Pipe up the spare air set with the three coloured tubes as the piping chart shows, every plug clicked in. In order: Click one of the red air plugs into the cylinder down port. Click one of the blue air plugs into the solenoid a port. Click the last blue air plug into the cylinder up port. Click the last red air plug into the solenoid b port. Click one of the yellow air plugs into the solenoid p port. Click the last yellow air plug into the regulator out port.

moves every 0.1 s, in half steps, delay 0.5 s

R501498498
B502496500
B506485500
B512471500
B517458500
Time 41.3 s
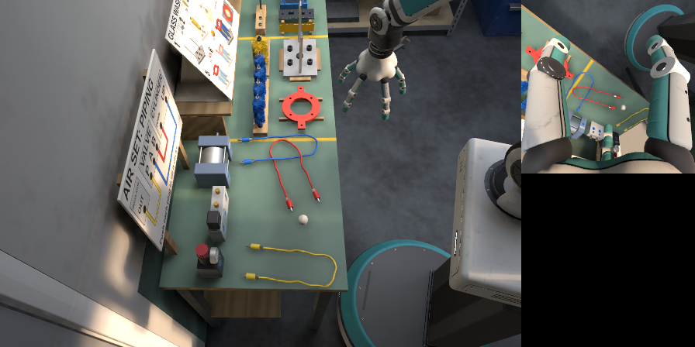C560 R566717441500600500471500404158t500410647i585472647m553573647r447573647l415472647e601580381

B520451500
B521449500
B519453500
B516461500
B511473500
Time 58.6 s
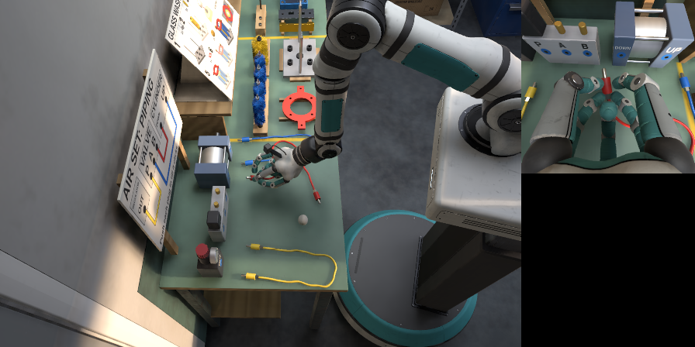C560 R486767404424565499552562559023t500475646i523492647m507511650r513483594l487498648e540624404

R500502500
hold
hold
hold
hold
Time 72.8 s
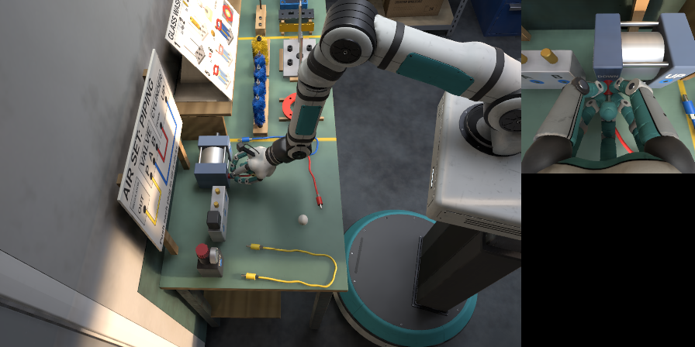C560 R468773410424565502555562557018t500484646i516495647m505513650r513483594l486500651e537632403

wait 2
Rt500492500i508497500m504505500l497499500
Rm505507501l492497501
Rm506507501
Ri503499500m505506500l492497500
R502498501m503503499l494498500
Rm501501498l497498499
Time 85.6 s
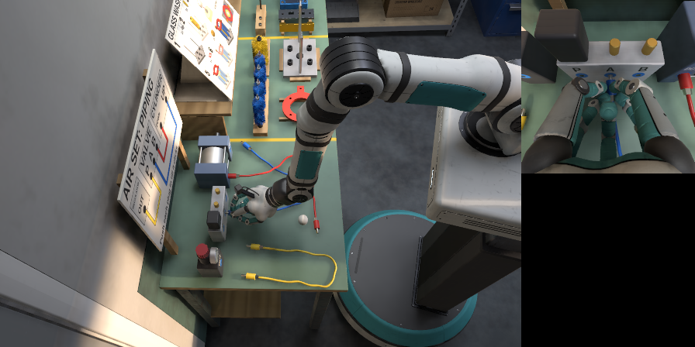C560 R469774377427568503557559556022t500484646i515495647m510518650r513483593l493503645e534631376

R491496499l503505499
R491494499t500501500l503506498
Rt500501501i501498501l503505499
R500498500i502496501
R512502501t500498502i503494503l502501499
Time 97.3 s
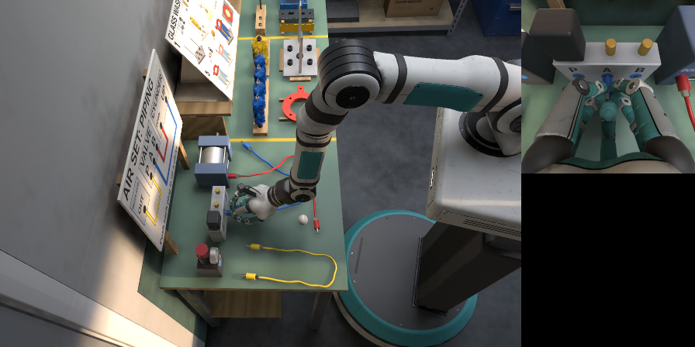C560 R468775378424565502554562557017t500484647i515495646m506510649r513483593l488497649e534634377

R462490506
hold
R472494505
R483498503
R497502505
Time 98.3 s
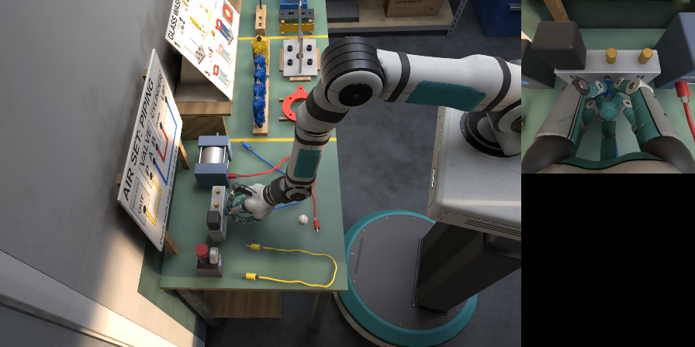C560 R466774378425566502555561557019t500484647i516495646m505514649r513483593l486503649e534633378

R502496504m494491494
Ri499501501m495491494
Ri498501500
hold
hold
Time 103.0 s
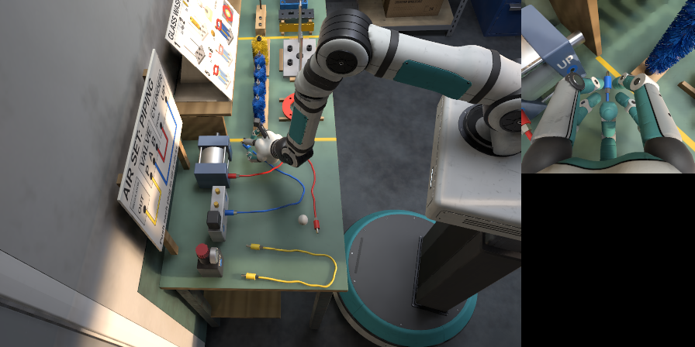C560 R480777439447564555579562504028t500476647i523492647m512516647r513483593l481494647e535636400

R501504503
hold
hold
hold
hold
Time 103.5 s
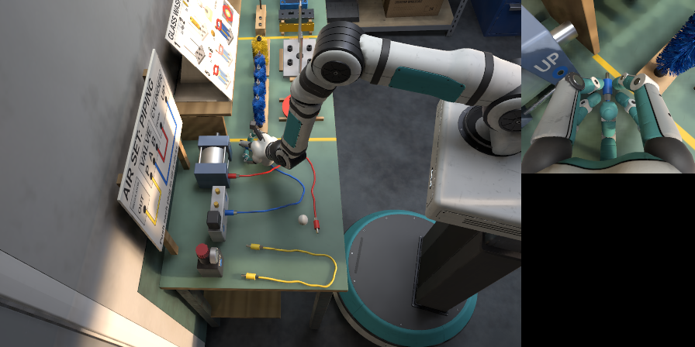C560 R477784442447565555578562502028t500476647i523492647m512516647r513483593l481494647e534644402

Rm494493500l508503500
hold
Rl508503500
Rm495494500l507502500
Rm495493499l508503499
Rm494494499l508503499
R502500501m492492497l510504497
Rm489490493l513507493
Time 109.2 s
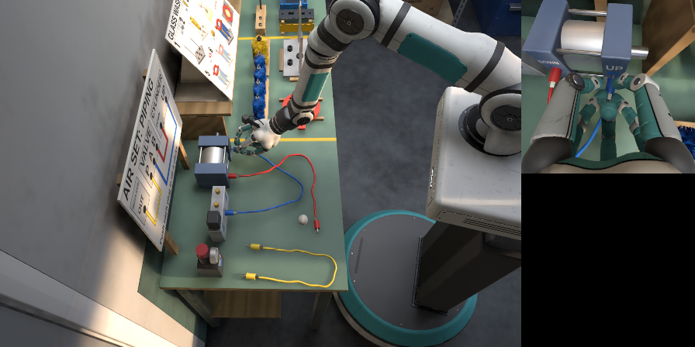C560 R472774435426567495550560562024t500476647i523492647m504515650r513483593l494496647e545634423

Rt500508500i492503500m495493496
Rm495494496
Ri493502500
Rm495494496
Rm495494496
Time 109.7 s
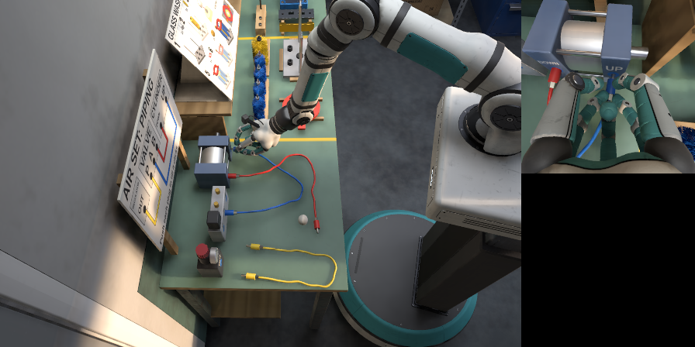C560 R471774435426567495550560562026t500476647i523492647m505517650r513483593l494498647e545634423

hold
hold
hold
hold
hold
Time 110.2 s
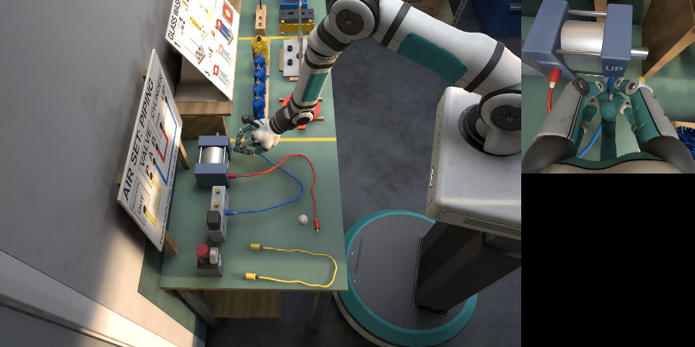C560 R471774435426567495550560562021t500484647i516495647m505518650r513483593l495498647e544634423

hold
R496498502499504502500
R493498503501506503500
R489498502499508504500
R484494502499512504500
R482492502501514506500
R477490502501510506500
R474492502m495493496l511500494
R472490505m496492496l512498494
R469490506m496492496l511499494
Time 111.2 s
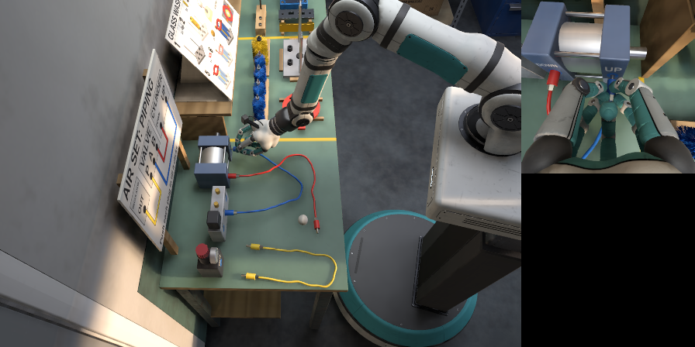C560 R471774435425566497552561560022t500484647i515495647m506519651r513483593l494499647e544635422

R471492504
R475492505m496492497
hold
R481496504
R498502499m502489498l505504496
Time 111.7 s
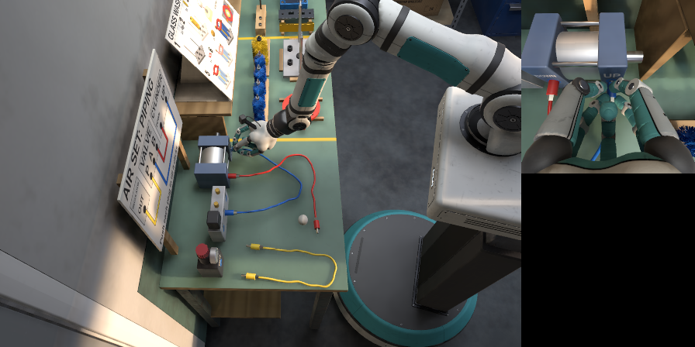C560 R468773435425566502555561556024t500484647i515495647m505523651r513483593l492504647e543634420

R511506498i502500500m502489498l503501498
R519508496i501500500m502491499
R521506497m498494498l500501500
R517504497m495498497l498501501
R511500498i499500500m496497497l499500501
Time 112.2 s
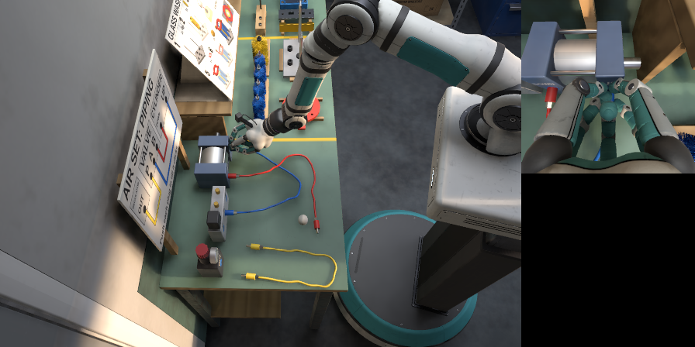C560 R466772436425566503555561556025t500485646i514495646m499526649r513483593l501501643e542634419

hold
Rm499496498l499501501
Rm500497498
hold
hold
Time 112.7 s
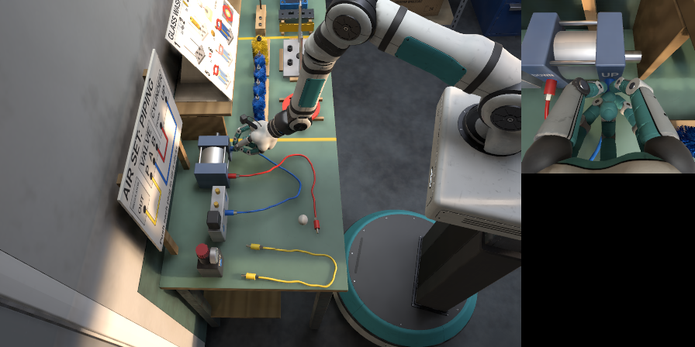C560 R469773435424564503554562557022t500484647i516495647m503519649r513483593l504502640e543635421

Rt500492500i507498500m516499500l490497504
Rl492497502
Rt500493500m516499500
Rm505499499l491498502
Rm497499499l488498505
Rm494499500l483498508
Rm494500500l481497509
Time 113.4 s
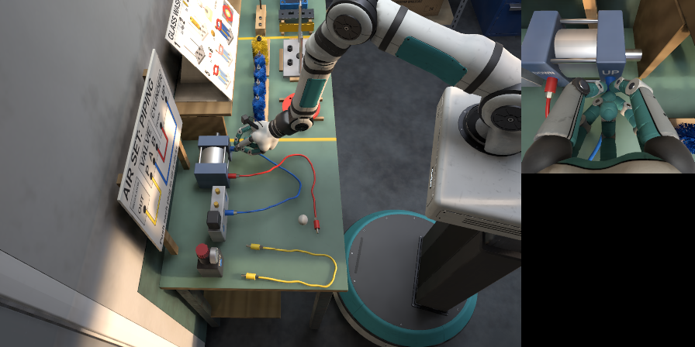C560 R470773435424564503554562557022t500483647i517494647m505518647r513483593l504501640e543635421

Rl488496504
Rl495497500
Rl500498498
Rl501499498
hold
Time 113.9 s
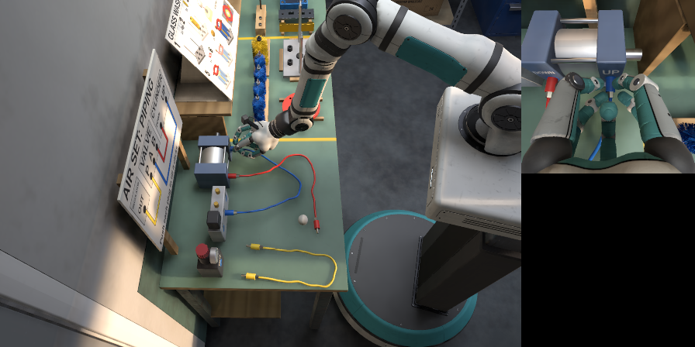C560 R470773435424564503554562557029t500476647i523493647m515517647r513483593l490497645e543635421

R502496501
R509480501
R517462500500498500500
R528448495500492500500
R539446488500482500500
R557458476500464500500
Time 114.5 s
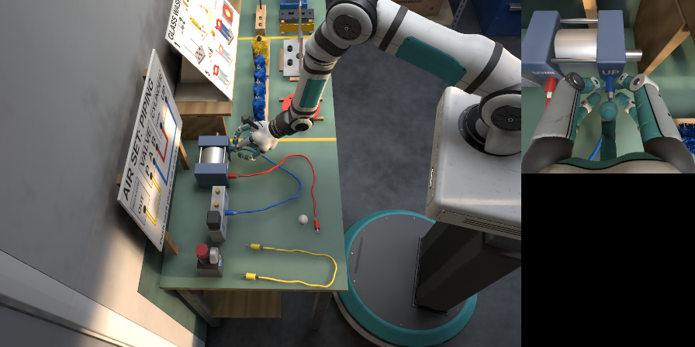C560 R470773435424564503554562557028t500476647i523493647m512517647r513483593l480494647e543635421

R572472461500450500500
R574488454499440502500
R573498453499436502500
R569504455498434499500
R565504457498434499500
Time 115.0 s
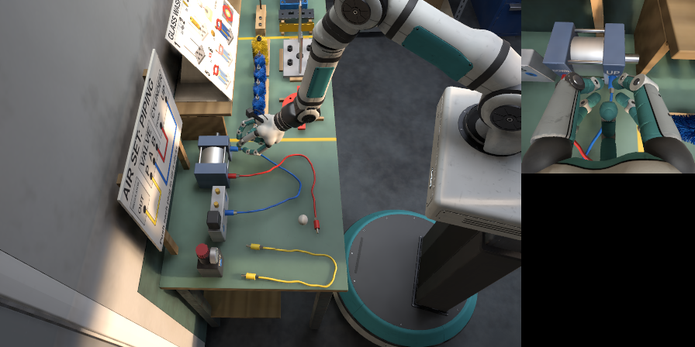C560 R475764434424564498550562560028t500476647i523493647m512517647r513483593l480494647e547625422

R563504456500434500500
R563502456500434500500
R565502454498434499500
R566506453499434497500
R568514449501436498500
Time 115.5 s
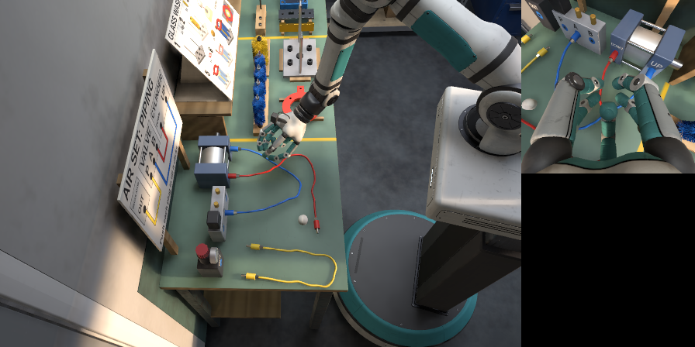C560 R494760421435564459512562578028t500476647i523493647m512517647r513483593l480494647e555621431

R568524449500438500500
R558540457498448499500
R543550469498460499500
R528544480500476500500
R518530488
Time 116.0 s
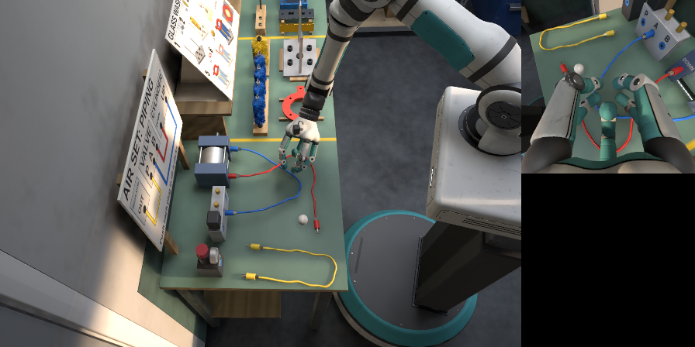C560 R512761407470564430466562571028t500476647i523493647m512517647r513483593l480494647e555624432

R511516495
hold
hold
hold
hold
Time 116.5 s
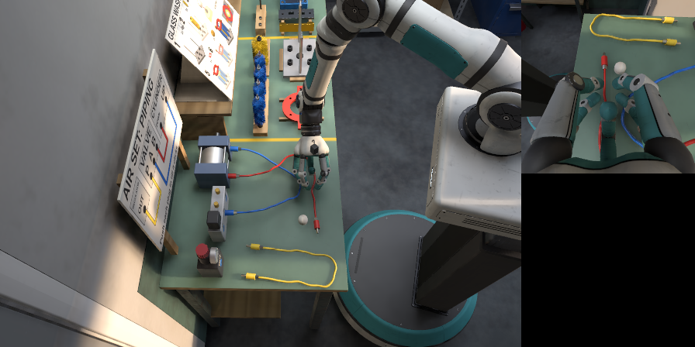C560 R526772397501564423440562551028t500476647i523493647m512517647r513483593l480494647e549633430

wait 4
R503506488
R505516475500504500500
R507526464501508498500
R507532461500510500500
R504532469
R503528481500502500500
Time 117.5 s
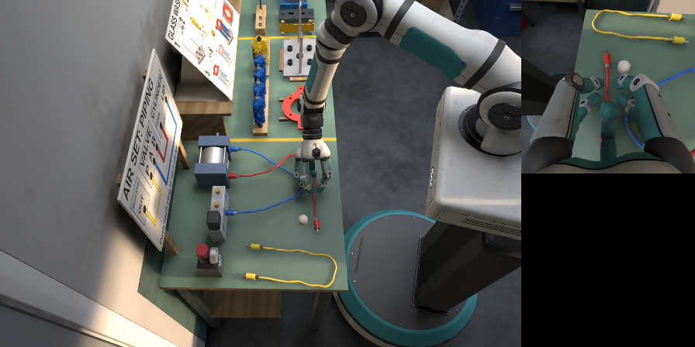C560 R527774397502564423440562551028t500476647i523493647m512517647r513483593l480494647e548635430

R502520489
R503514492
hold
R501500498
hold
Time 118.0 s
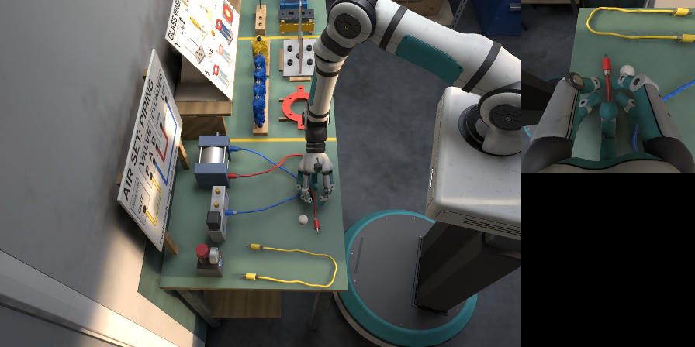C560 R528781388498564423443562554028t500476647i523493647m512517647r513483593l480494647e545641427

hold
hold
Rm495493500l508503500
Rm494493500
Rl508503500
Rm493491497l511504497
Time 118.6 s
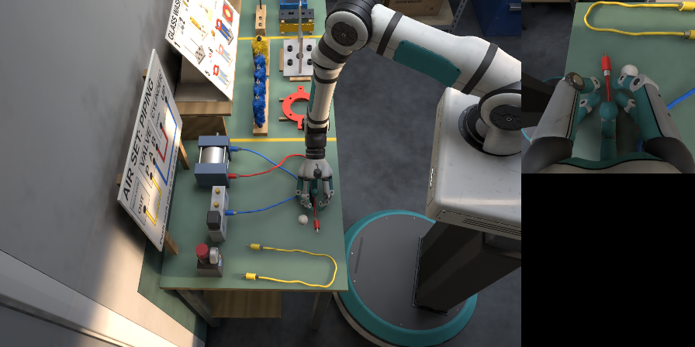C560 R528785386498564424443562554028t500476647i523493647m512516647r513483593l481493647e544644426

Rl509503497
hold
hold
hold
hold
R508500513
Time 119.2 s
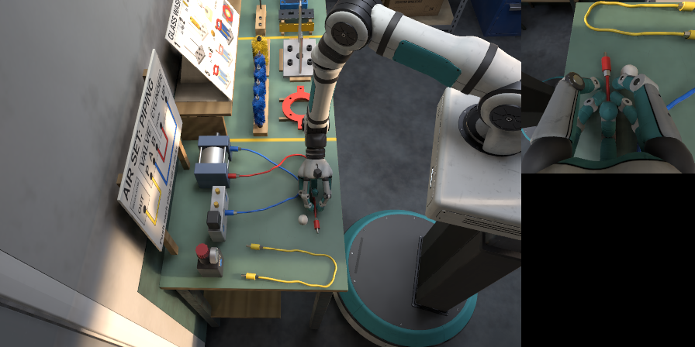C560 R528785386498564424443562554021t500476647i523493647m505508646r513483593l491497647e544644426

R514498526
R518498538
R521498543
R522498539
R516498530
R509500516
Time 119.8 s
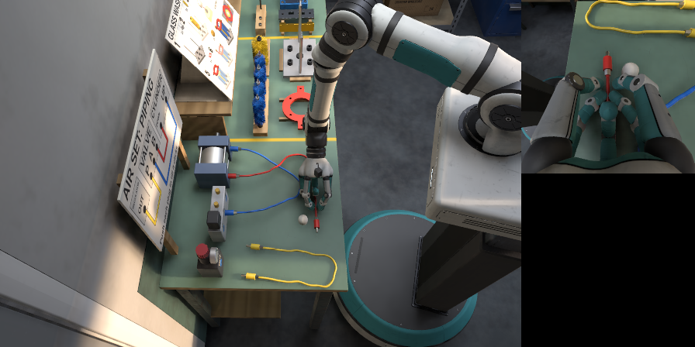C560 R529785388498564424443562554020t500476647i523493647m506507647r513483593l492496647e544644427

R504500505
hold
hold
hold
Rm505507501l491498501
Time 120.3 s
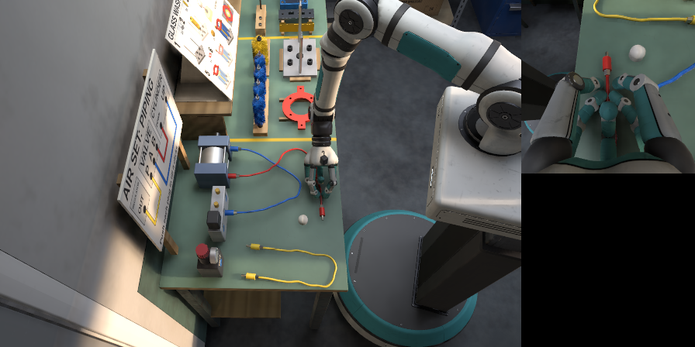C560 R533785398497564423443562554020t500476647i523493647m506507647r513483593l492496647e549644434

hold
Rm505507501
Rm504506500l494498500
Rl496499499
Rl496499499
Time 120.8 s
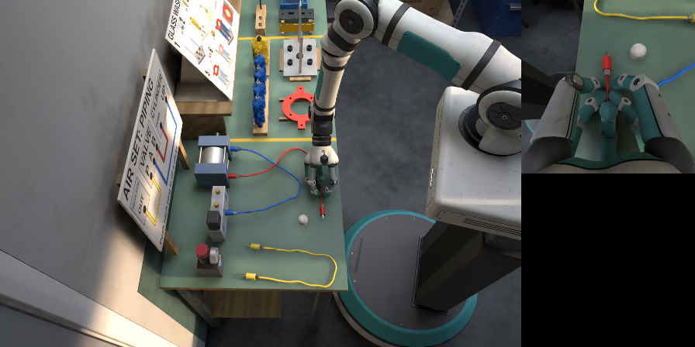C560 R533785398498564423443562554020t500476647i523493647m506507647r513483593l492496647e550644435

Rl498500500
Rl499500500
hold
hold
R501490484500496500500
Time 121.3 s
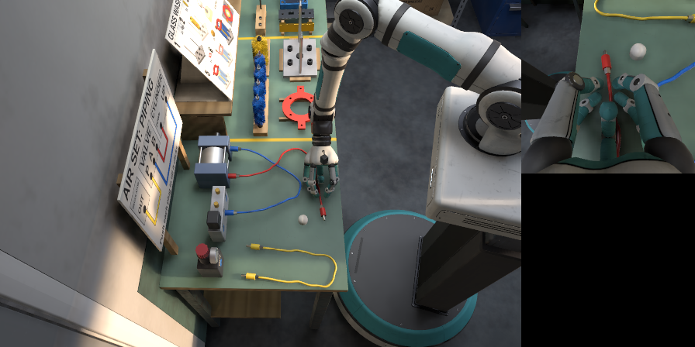C560 R533785398498564423443562554027t500476647i523493647m512515647r513483593l482494647e550644435

R500482468500490500500
R499480451500484500500
R499482444500482500500
R501496452
R502514468499496502500
R504518483
R504514491
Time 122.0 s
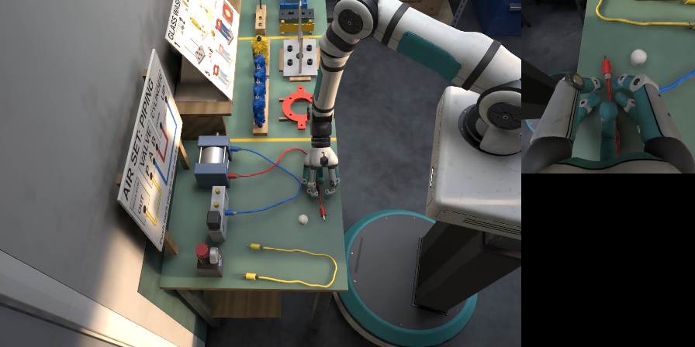C560 R533783395500564423441562552028t500476647i523493647m512516647r513483593l481494647e548642432

R502506497
hold
hold
hold
hold
